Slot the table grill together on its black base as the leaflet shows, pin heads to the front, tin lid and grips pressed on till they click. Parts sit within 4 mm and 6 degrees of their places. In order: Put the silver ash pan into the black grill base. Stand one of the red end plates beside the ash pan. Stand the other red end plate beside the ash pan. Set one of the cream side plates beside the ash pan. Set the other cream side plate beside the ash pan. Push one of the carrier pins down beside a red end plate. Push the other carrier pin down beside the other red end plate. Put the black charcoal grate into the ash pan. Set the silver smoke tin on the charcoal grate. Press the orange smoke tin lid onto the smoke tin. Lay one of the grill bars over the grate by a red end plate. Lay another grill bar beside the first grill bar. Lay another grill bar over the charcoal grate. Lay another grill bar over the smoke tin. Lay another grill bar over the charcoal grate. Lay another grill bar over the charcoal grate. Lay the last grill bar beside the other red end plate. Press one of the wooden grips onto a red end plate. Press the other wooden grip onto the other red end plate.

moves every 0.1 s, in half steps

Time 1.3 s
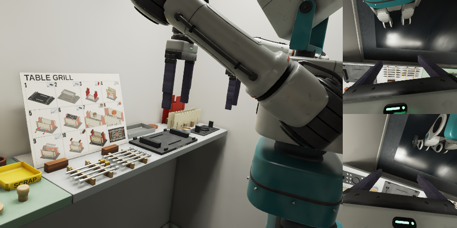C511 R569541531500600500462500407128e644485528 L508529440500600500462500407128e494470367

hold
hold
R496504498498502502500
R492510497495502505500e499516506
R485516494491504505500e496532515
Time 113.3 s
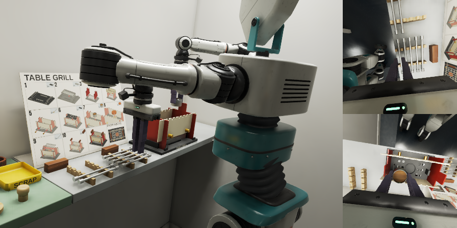C511 R511550558501600500445500417048e585484576 L481581476500600500417500556014e462506404

R465580442e458534485
R470578449e462534484
R478560464e472526487
R488538479
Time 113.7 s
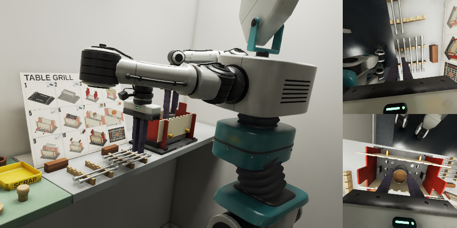C511 R506565549501600500445500417048e577491573 L481581476500600500417501556014e462506404

R493516491
R498506496
R500502498
hold
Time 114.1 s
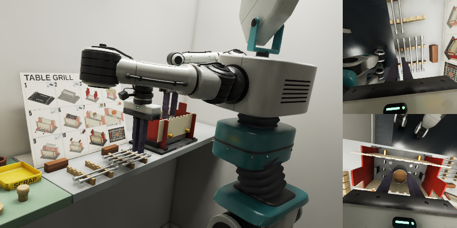C511 R505566548500600500445500417048e576492572 L481581476500600500417500556014e462506404

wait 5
R500500502
hold
hold
hold
R498508500
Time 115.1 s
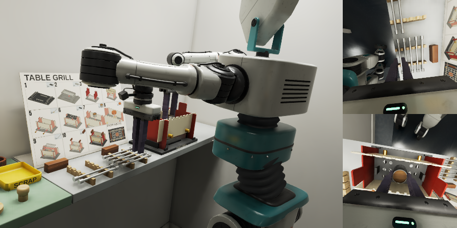C511 R505566548500600500445500417048e576492572 L481581476500600500417501556014e462506404

R498518500500502500500
R500520500
R500518500
R500518502
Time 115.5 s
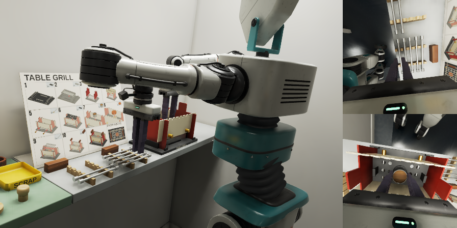C511 R505570548500600500444500417048e575494573 L481581476500600500417501556014e462506404

R500516500
R500508500
hold
hold
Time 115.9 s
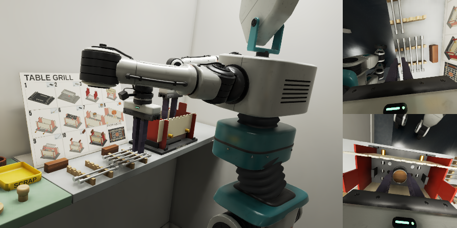C511 R505572548500600500444500417048e575495573 L481581476500600500417500556014e462506404

hold
R500500500500500500511
hold
hold
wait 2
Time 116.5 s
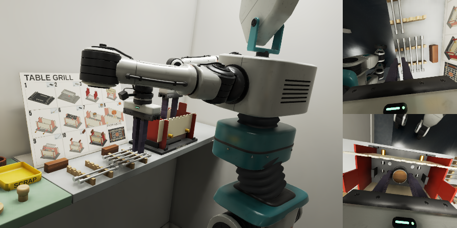C511 R505572548500600500444500417059e575495573 L481581476500600500417501556014e462506404

hold
R500492500
R500476500
R498464504
R497462510
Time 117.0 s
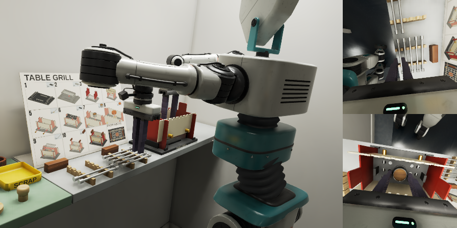C511 R505568548500600500444500417059e576493573 L481581476500600500417500556014e462506404

R494460531
R486452556e508482499
R483450578500498502500e506482499
R480456591502496504500e504488500
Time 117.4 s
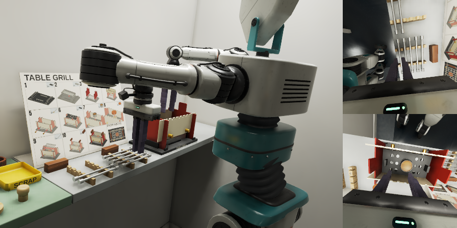C511 R502558559499600500444499417059e577490572 L481581476500600500417500556014e462506404

R477476599505494507512e502500502
R476500601507490511500
R472524602510488513500
R467538598510486515500
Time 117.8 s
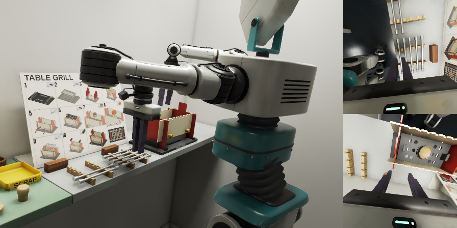C511 R497557581492600503450499413066e577492573 L481581476500600500417500556014e462506404

R464554587512484519500
R462570575513480523500
R465580562510482521500e510546515
R470584558508486517500
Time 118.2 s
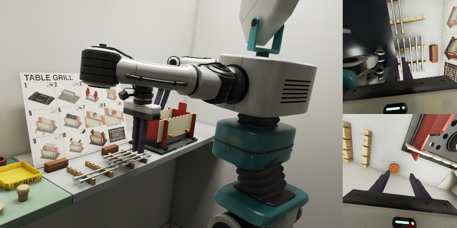C511 R490571598478597508462499407071e578502576 L481581476500600500417500556014e462506404

R475572545508490513500
R483552530505494507500
R490526515
R495512507
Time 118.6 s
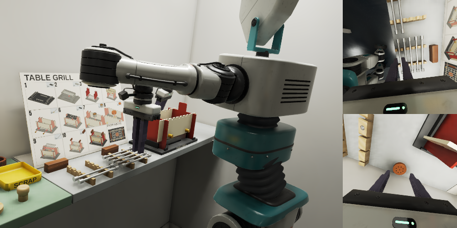C511 R486582606472595510467500406071e576510575 L481581476500600500417500556014e462506404

R498504502500500502500
hold
hold
hold
hold
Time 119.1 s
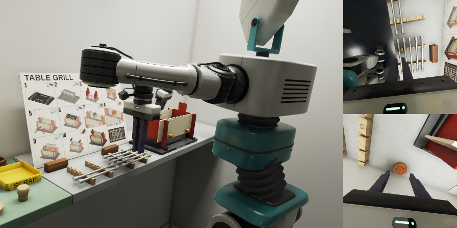C511 R486583606471595510467500406071e576511576 L481581476500600500417501556014e462506404

hold
R500510500
R500522500
R500534500
R500538500
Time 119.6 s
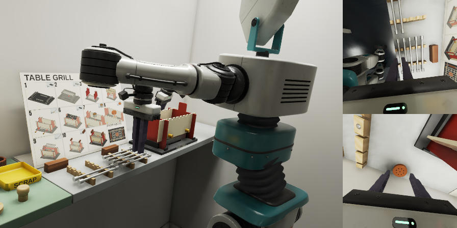C511 R486587606471595510467500406071e576513575 L481581476500600500417500556014e462506404

R500532500
R500522500
R500510500
R500504500
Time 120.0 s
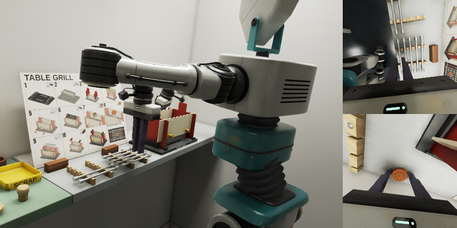C511 R486592606471595510467500406071e575516575 L481581476500600500417500556014e462506404

hold
R500500500500500500460
R500500500500500500460
R500500500500500500460
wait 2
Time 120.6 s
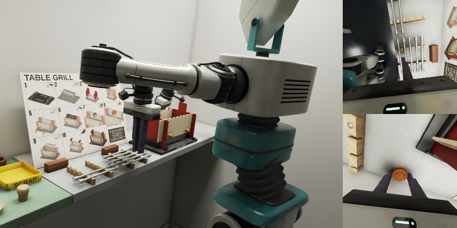C511 R486592606471595510467500406056e575516574 L481581476500600500417501556014e462506404

R500500500500500500460
R500500500500500500490
R500500500500500500490
R500500500500500500490
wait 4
R500488498
R502476496
R504458485500498500500e518468514
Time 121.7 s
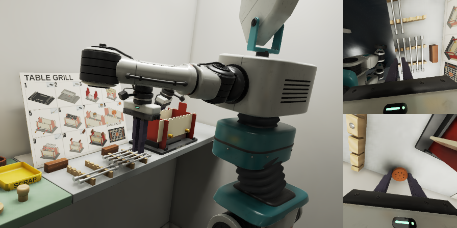C511 R486590606471595510467500406056e576515575 L481581476500600500417501556014e462506404

R506442469500496500500e526456519
R511426454500494500500e529448521
R514418444498492500500e532444518
R517418440498492498500
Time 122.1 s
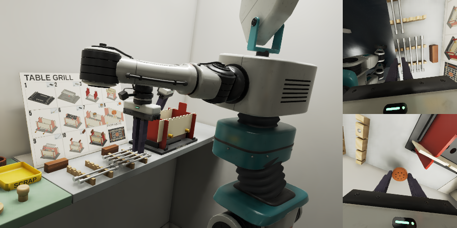C511 R488575597470595509471500404056e583504580 L481581476500600500417501556014e462506404

R519418435498492498500
R522426431500490498500
R525432425500488498500
R531446418498488498500e524456501
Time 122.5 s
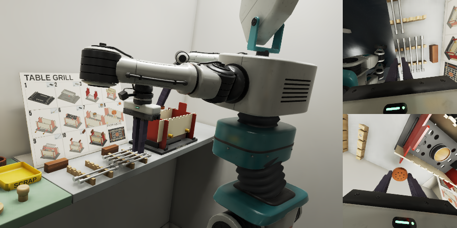C511 R493558582470595508478501402056e588494581 L481581476500600500417501556014e462506404

R536458413498488500500
R538478407498488500500
R537496405498486498500
R532518408498486498500
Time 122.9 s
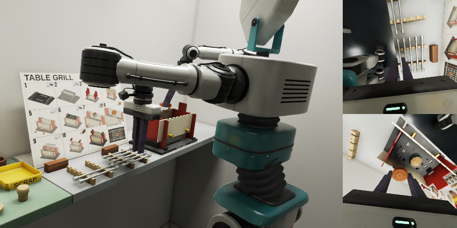C511 R501553562469595504487500401056e593488582 L481581476500600500417501556014e462506404

R523534417498490498500
R513534440498494498500e489502495
R508524465
R504512481498498500500
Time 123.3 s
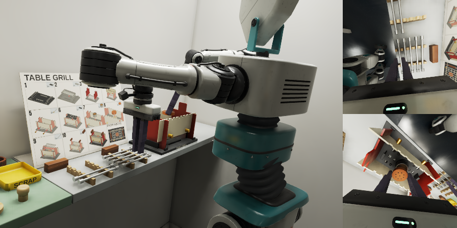C511 R505559549469595502492500400056e592488582 L481581476500600500417501556014e462506404

R501506494
R500502500
hold
hold
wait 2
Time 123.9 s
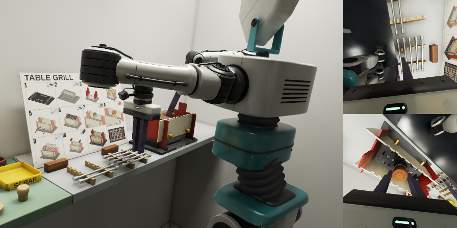C511 R505560548469595502493499400056e592489582 L481581476500600500417500556014e462506404

R500510500
R500520500502500500500
R500524500
R500524498
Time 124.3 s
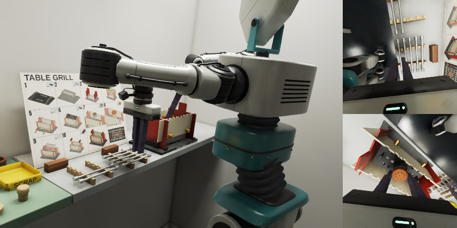C511 R505564548469595502493500400056e591490582 L481581476500600500417501556014e462506404

R500520500
R500516500
R500514500
R500514500500498500500
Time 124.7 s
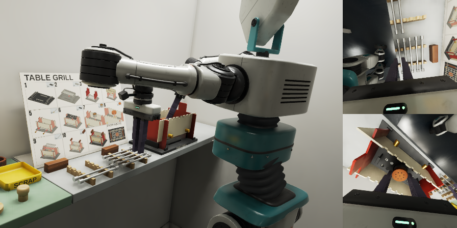C511 R505568548469595502493500400056e591492582 L481581476500600500417500556014e462506404

hold
hold
hold
R500506500
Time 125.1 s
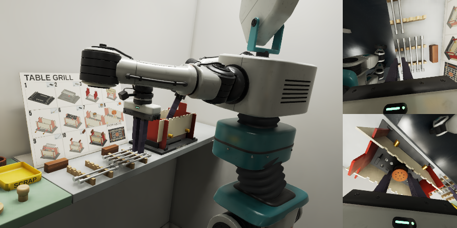C511 R505568548469595502494500400056e591493582 L481581476500600500417500556014e462506404

R500512500
R498516500
R498520500
hold
hold
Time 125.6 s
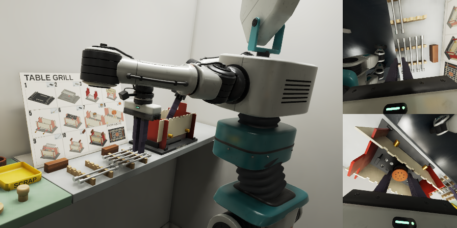C511 R505568548469595502493500400056e591493582 L481581476500600500417500556014e462506404

hold
R500512500
R500506500
R502500500
R502496500
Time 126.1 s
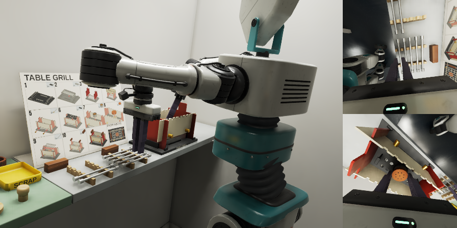C511 R505568548469595502493500400056e591493582 L481581476500600500417501556014e462506404

R502498500
R500502500
hold
hold
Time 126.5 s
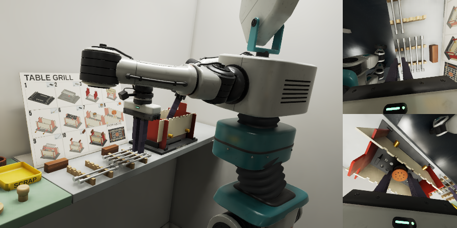C511 R505568548469595502494500400056e591493582 L481581476500600500417500556014e462506404

hold
hold
R500502500500500500510 L500510502
L500522502
L500532502500500502500
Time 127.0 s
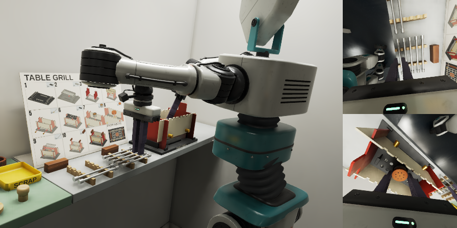C511 R505568548469595502493500400056e591493582 L481583476500600500417501556014e462506404

L500538502
R500500500 L500532500
R500496500 L498520500
R500486500 L500510500
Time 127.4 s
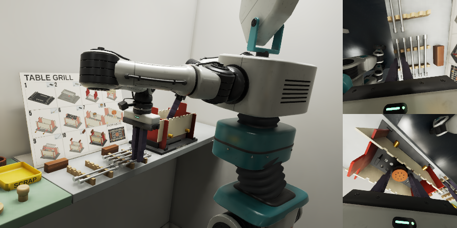C511 R505568548469595502494500400066e591493582 L481590477500600500417500556014e461508406

R502472502e506478497 L500504500502500500486
R515460504500500498500
R533450508
R554438518500500496500
